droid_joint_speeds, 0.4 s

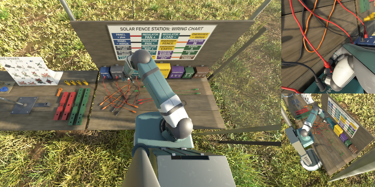R joints -32 62 89 4 -75, 584 298 63, 48 -38 -79, -3 89 -45, 2, tips 16 35 106, 19 58 108, 7 46 62. Torso joints 789. Base. Head 0 64. Camera 3 174 899, 44 0 -90, 0 -100 0

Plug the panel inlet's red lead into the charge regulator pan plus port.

[0.02, 0.01, 0.06, -0.25, 0.06, 1.00, 0.002, 0.002, -0.003, 0.000, 0.000, -0.002, 0.000, 0.000, 0.000, 0.000, 0.000, 0.000, 0.000, 0.00, 0.00]
